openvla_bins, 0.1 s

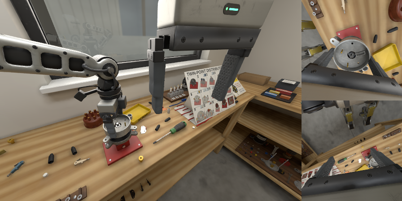R 67 -4 167, 0 86 51, -95 16 -26, 110. L -129 87 387, 0 86 52, -4 -52 86, 100. Base. Head -18 31. Camera 414, 0 -86 -51

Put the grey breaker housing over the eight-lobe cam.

128 128 128 128 128 128 255 128 129 128 128 128 128 208 128 128 128 128 128
